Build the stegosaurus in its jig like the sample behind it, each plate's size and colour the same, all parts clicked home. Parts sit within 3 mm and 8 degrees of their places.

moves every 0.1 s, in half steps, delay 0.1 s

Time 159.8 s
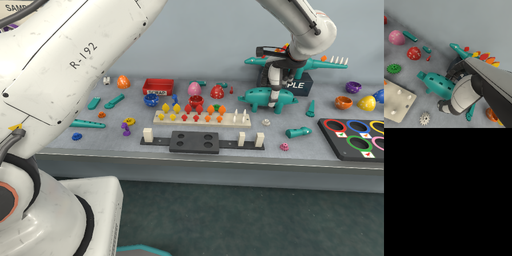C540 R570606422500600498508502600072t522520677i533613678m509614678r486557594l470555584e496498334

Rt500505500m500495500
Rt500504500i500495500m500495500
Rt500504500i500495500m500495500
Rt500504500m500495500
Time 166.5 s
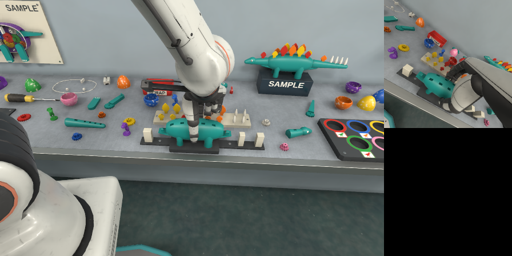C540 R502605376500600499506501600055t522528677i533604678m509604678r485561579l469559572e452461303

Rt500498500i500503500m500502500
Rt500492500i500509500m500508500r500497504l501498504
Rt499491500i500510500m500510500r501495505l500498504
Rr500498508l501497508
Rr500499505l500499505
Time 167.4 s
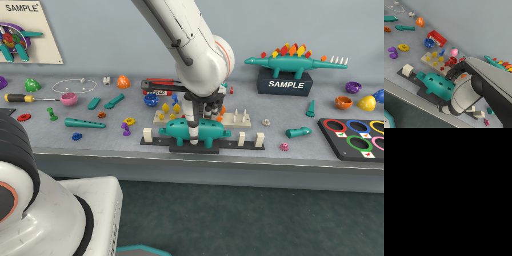C540 R502605376500600499506501600076t521518676i533615678m509615678r486556590l470556581e452461303

R500498500r500500503l500500503
R500494500r500501502
R500488500
R499482498
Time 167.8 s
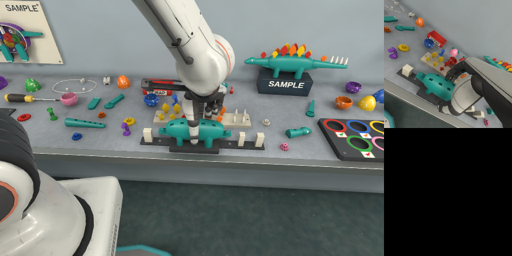C540 R502604376500600499506501600076t521518676i533615678m509615678r486557594l469556584e451461302

R498466501l501499500
R500444503500502500500
R508434517500512500500t500506500i500495500m500494500
R524440540498528501500t500511500i500489500m500489500
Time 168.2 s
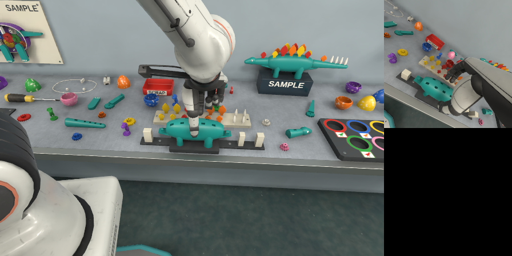C540 R503593377500600499510501599073t521519677i533614678m509614678r486557594l470555584e444459297

R534454557498538501500t500512500i500488500m500488500
R532476554500536500500t500511500i500489500m500489500
R528492549502532499500t500507500i500496500m500495500
R526500546502530499500t500502500i500496500m500497500
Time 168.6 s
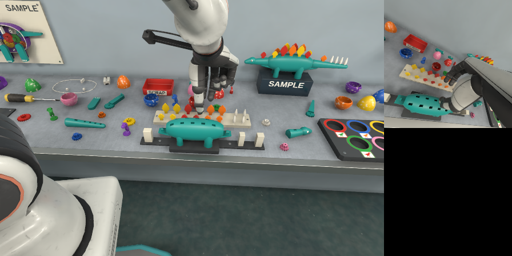C540 R510587389499600498536502593045t521533677i533600678m509599678r486557594l470555584e445460299

R525498544502530499500t500499500i501500500
R521498540502526499500t500506499i500496500m500495499r500500498l500501499
R518498532500522497500t500501500i500500501m500499500r499500500l500500501
R516498530500520497500t501509498i499495499m500496498r500500498l500500499
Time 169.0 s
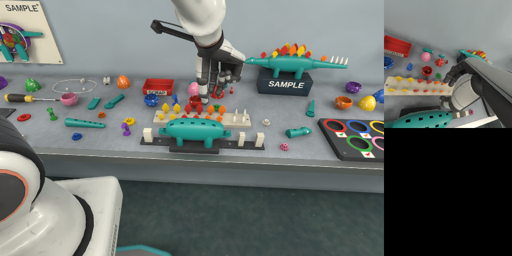C540 R515587397499600498554502584039t521536676i534597678m509596678r486557593l470556584e448461304

R515500529502520499500t500499501i500501500m500502501r500500501l500500501
R515500529502520499500t500498501m500502501
R515500526502520499500
R514498527502522499500m500501500
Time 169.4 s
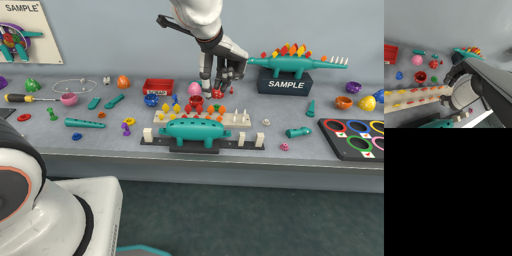C540 R519588404499600499566502575041t521536677i534598678m509598678r486557594l470556585e450462309

R513498526500522497500
R512496529500524497500
R513498533502528499500
R509498541502538499500
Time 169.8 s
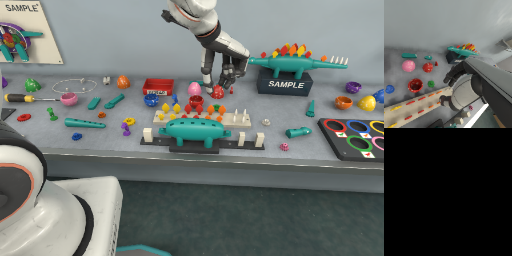C540 R521587411499600500579501562042t521535677i534598678m509598678r486557594l470556585e452464315

R502498544500548497500
R489496544500554497500
R472498539502558499500
R455498530500560500500
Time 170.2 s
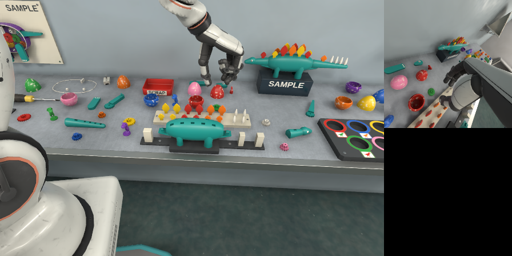C540 R519587420499600501596501527042t521535677i534598678m509598678r486557594l470556585e453468326

R439498520499560498500
R426500510499558498500
R414502504498560501500
R409502500498560501500
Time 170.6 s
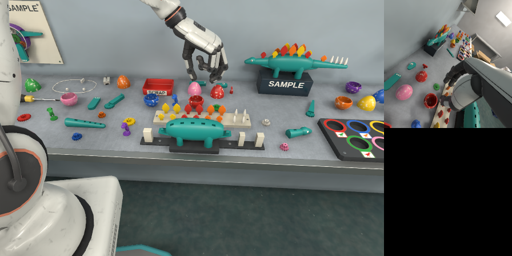C540 R505587423501600501598499482042t521535677i534598678m509598678r486557594l470556585e448472336

R401502497498560501500
R395502489498558504500
R388500484498558504500
R387500479498554504500
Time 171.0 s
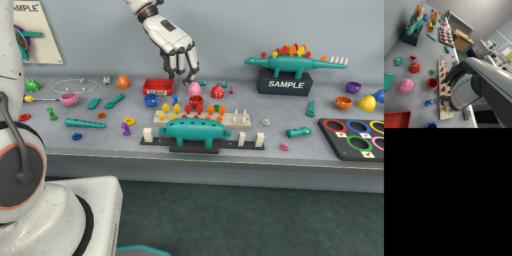C540 R483587422502600501581498441042t521535677i534598678m509598678r486557594l470556585e442477344

R386502475498548504500
R388502471498542507500
R388500468498540507500
R389500465499538506500
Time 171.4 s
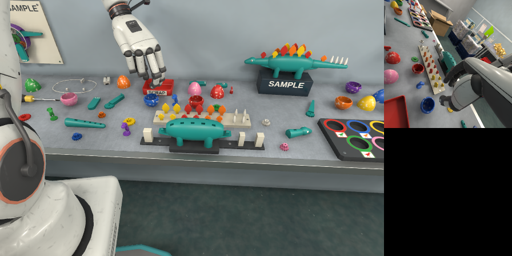C540 R459587417502600500557499418042t521535677i534598678m509598678r486557594l470556585e436479347

R389500465498536504500
R388500464497538505500
R390500467499538506500
R390500467499538506500
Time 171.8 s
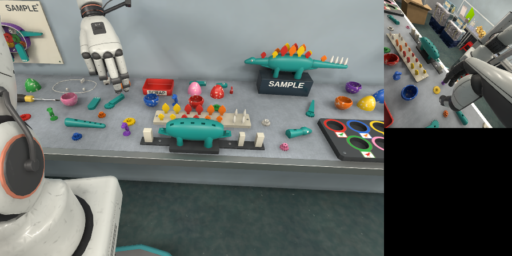C540 R436587410503600500531499405042t521535677i534598678m509598678r486557594l470556585e430479347

R389498465499538506500
R389502465499538506500
R393506467499536506500
R400524469499534508500
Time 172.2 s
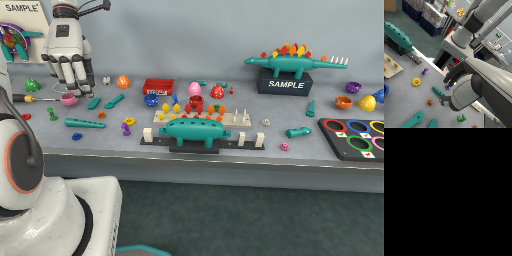C540 R412588403503600499503499400042t521535677i534598678m509598678r486557594l470556585e424479346

R418554473499528508500
R447572481499520506500
R474570490
R492548496
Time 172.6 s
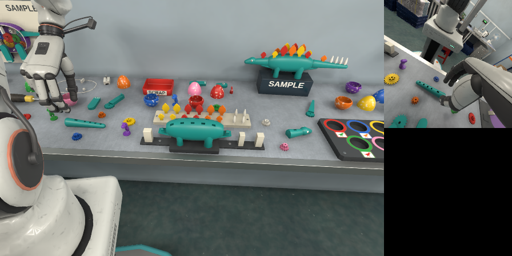C540 R400602400502600498488498401042t521535677i534598678m509598678r486557594l470556585e421483350

R498522497
hold
hold
hold
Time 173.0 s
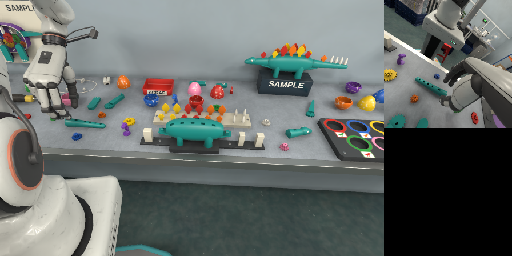C540 R399605399500600498489498401042t521535677i534598678m509598678r486557594l470556585e421484351

hold
hold
R503498498
hold
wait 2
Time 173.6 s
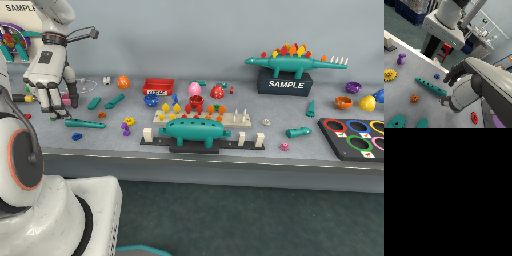C540 R399605399500600498489498401042t521535677i534598678m509598678r486557594l470556585e421484350

R501522494
R501546492t500502500i500497500m500497500
R502550493t500507499i500497499m500497499r500500499l501500499
R502540496t500502500i500498500m500498500r500500501l501500500
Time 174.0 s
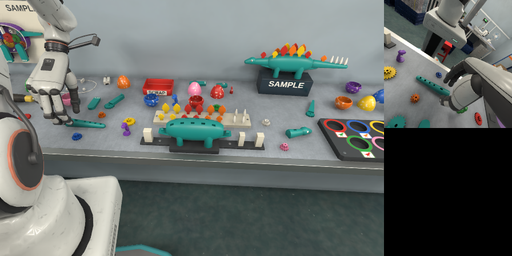C540 R399612399500600498489498401037t522538677i534596678m509596678r486557594l470556585e420486353

R500520497r500500501
hold
hold
Rr500500499
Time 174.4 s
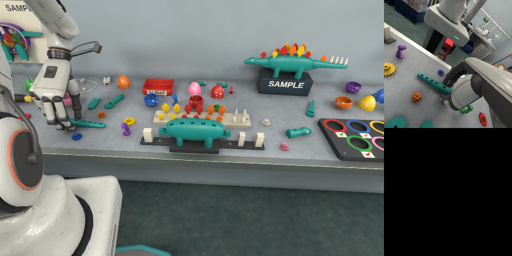C540 R399615398500600498488498401037t521538677i534596678m509596678r486557594l470556585e420487354

Rt500503500i500497500m500497500
Rt500506500i500494500m500495500
Rm500494500
Rt500505500i500494500m500494500
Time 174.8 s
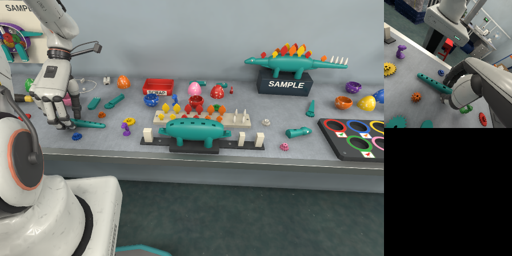C540 R399615398500600498489498401027t521543677i534591678m509591678r486557594l470556585e420487354

Rt500505500i500494500m500494500
Rt500505500i500494500m500494500
Rt500502499i500499499m500498499
Rt501519494i499491497m500491496r500500498l500500498
Rt503537486i497483494m499483492r500500496l500500496
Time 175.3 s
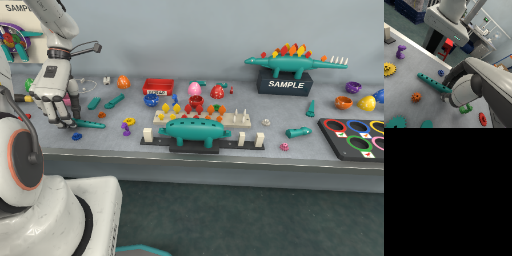C540 R399615398500600498489498401021t522544677i534586678m509587679r486557594l470556585e420487354

Rt505549478i496476491m498477489r500500496
Rm498477488r500500496l501501496
Ri496476490m499476488r500500496l501501496
R502500499t506547478r500501496
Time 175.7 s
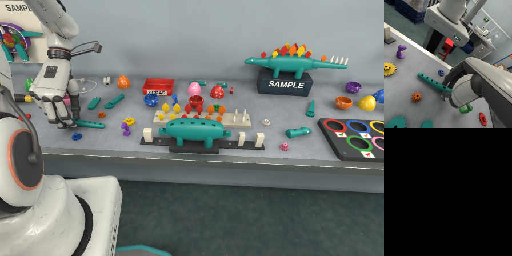C540 R399615398500600498489498401017t521547676i534585678m508587678r486557588l470556580e420487354

Rr500501496l500501497
Rr500501496l500501497
R503496498
R503478498t506547478r499501497l500501497
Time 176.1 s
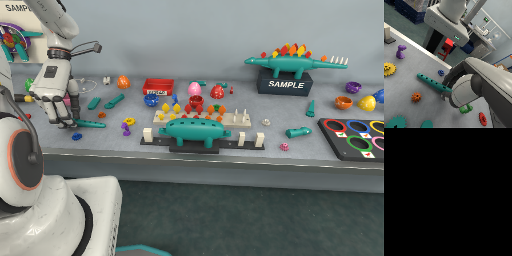C540 R399615398500600498488498401017t521547676i535585678m510587678r486558583l470558575e420487354

R502454499
R500424500m497475488r499502498l500501498
R503402498
R521398494
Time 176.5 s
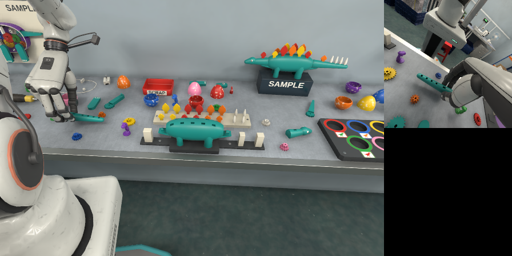C540 R399603399499600499489499401017t521547676i535585678m508587678r486559581l469559573e422481348

R541408491t507547478r500502499
R573440486
R598472482499498498500
R608492479
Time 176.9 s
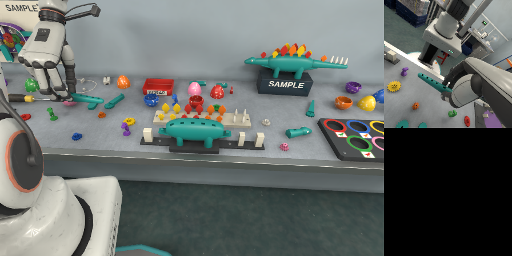C540 R411587396499600499489499401017t521547676i534585678m507586678r486561580l469559572e428474340

R610498478
R610500478
R612500478
R610500478498498497500
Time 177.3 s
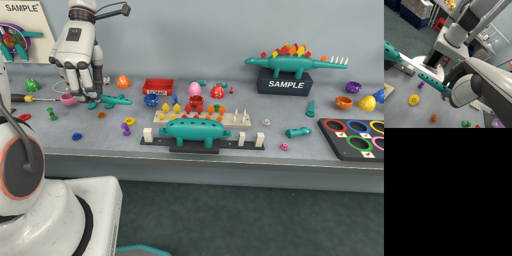C540 R434586392498600499490499401017t521547676i534585678m507586678r486561580l469559572e437471336

R610500478
R608500479
R612500478
R610500478500498497500
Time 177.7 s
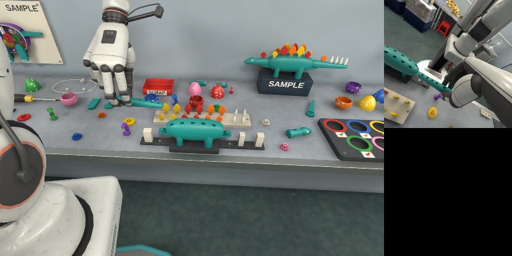C540 R457586388498600499490499400017t521547676i534585678m507586678r486561580l469559572e444470333

R611500476
R611500476
R610500478
R608502479498498497500
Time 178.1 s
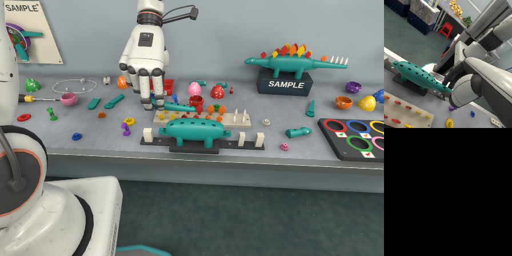C540 R481586383498600499491499400017t521547676i534585678m507586678r486561580l469559572e452471332

R608500479
R608500479
R610500478
R612500478500498497500
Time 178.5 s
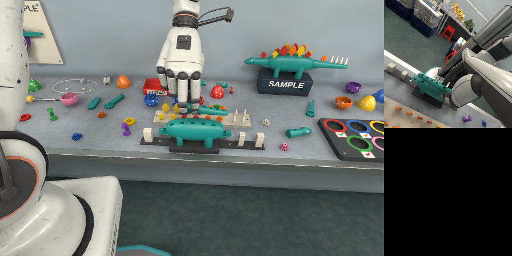C540 R504587379498600499492498400017t521547676i534585678m507586678r486561580l469559572e461473334

R608504479
R599520481
R586542483
R553556489
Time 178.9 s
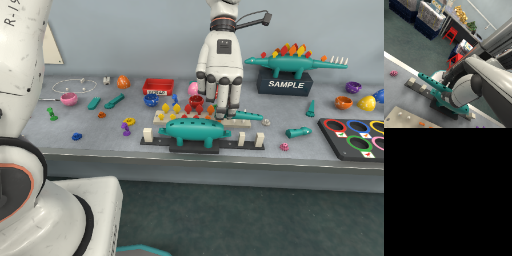C540 R527590375498600499493499400017t522547676i534585678m507586678r486561580l469559572e471479336

R522558493499498496500t506547478i495475490
R503534498
R499512498
hold
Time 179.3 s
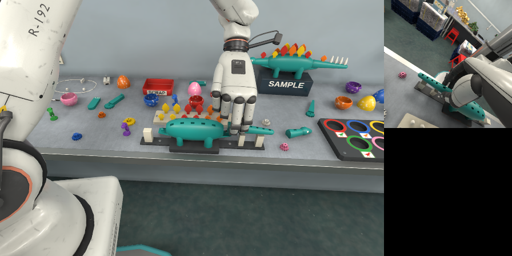C540 R532600374499600498493498400017t521547676i534585678m507586678r486561580l469559572e474483339

R499498498
hold
hold
R497498500
hold
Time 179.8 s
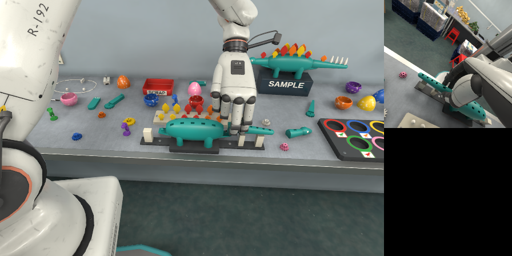C540 R532599374500600498493498400017t521547676i533585678m507586678r486561580l469559572e474482339

hold
hold
R492500499500498500500
R487500500500496500500
R487502500500494500500
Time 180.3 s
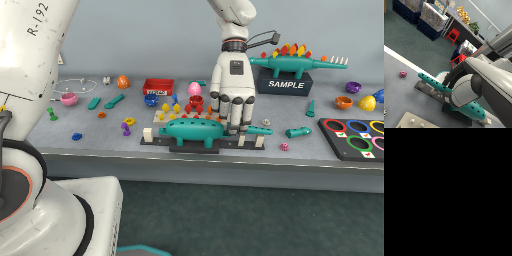C540 R531600374500600498495498400017t521547676i533585678m507586678r486561580l469559572e473482339

R489504499
R492506499500498500500
R494506499
R493508501500498500500
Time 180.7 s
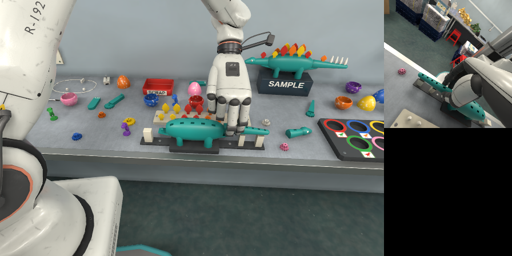C540 R529601374500600498497498400017t521547676i534585678m507586678r486561580l469559572e472482339

R490512500
R486516498500498500500t505547478
R482518499
R479526499500498503500
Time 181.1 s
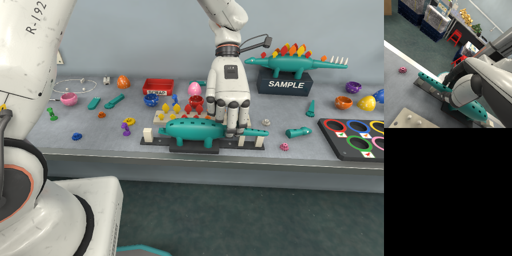C540 R529603374501600498499498400017t523547676i534586678m507586678r486561580l469559572e472482339

R477532500
R476532499
hold
hold
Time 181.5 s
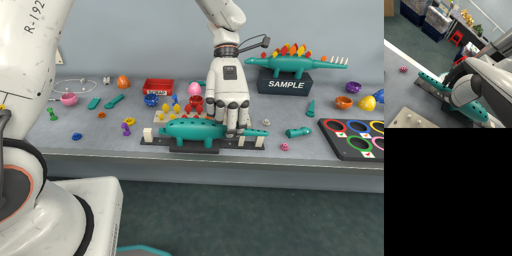C540 R529603374502600498500498400017t523547676i534586678m507586678r486561580l469559572e472481339

R490516497499504506500
R500502497499506506500t502536485i497481493m500482492
R500498497500506503500t501513496i499494498m500494497
R499498498t501500500i500501500m500500499
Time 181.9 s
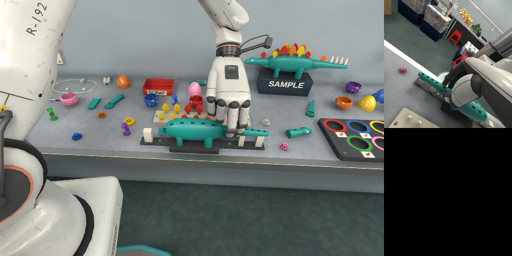C540 R529603374500600498498498400018t522547676i534586678m508586678r486561580l469559572e472482339

Rt501499500i500502500m500501500
Rt501499500i500502500m500501500
R499496498t501499500i500502500m500502500
R499492498t500495500i500505500m500505500r500499502l500499502
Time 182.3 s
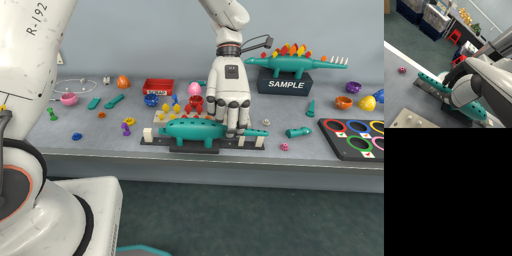C540 R529603374500600498497498400023t523544677i534589678m508589678r486561580l469559572e473482339

R499484498t499491500i500508500m500509500r500500505
R499474498t498493500m501506500r500499506l501497507
R502452499t499497500r500499504l501499505
R510436500500498500500t499499500r500496506l500499503
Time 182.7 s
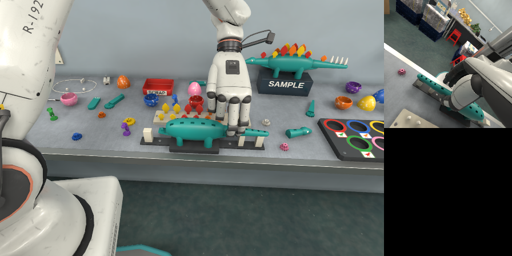C540 R529596374500600498497498400039t522536677i534596678m509597678r486560586l469556578e471480337

R542438508500494500500t499498500i499502500m500502500r500497505l500500502
R578454515500488500500r500498505l500500502
R602478519498484501500t500499500r500500503l501500502
R609496522500484500500r500500503l501500502
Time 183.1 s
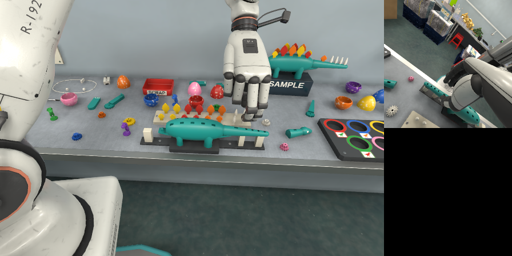C540 R544586377499600498505498400042t521535677i533598678m509598678r486557592l469556581e476483338

R613502521502484499500l501500502
R612502519502482499500l500500502
R610504520502482499500l500500502
R609514522502482496500l500499502
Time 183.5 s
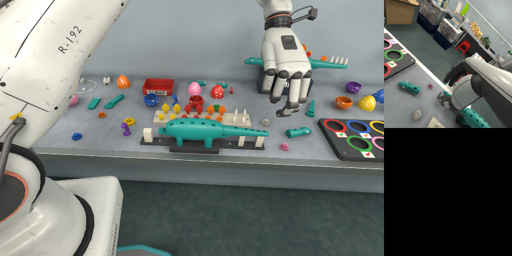C540 R568587382497600498518498402042t521535677i533598678m509598678r486557594l469556583e488497344

R590542518502484496500l501499501
R571568513503488498500
R542576508
R517566502502498496500
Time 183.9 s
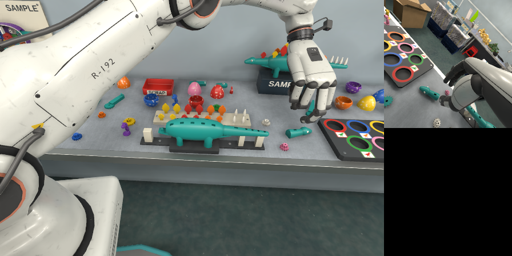C540 R583600385497600498525499403042t521535677i533598678m509598678r486557594l470555584e497515348

R503538500502498496500
R500514500
hold
R499498498
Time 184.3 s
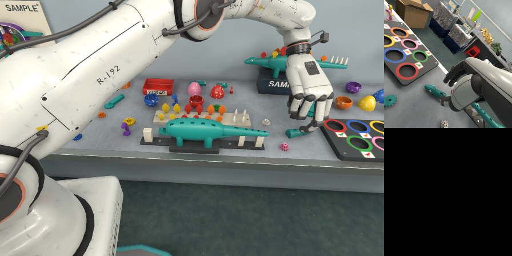C540 R584605385499600499526499404042t521535677i533598678m509598678r486557594l470555584e497516348

R499502498
R498524501500502500500
R498546504500504500500t500502500i500497500m500497500
R497552502t500508499i500496499m500496499r500501499l500500499
R498540501t500502500i500498500m500498500r500501500l500500501
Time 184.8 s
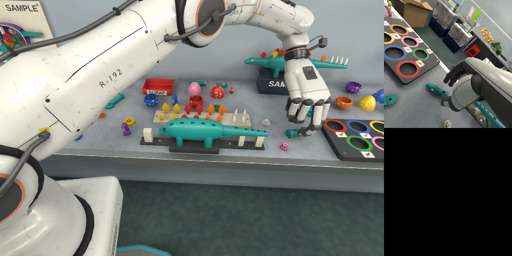C540 R584612386498600499524499403039t521536677i533597678m509597678r486557594l470555584e499521349

R499522498l500500501
hold
hold
hold
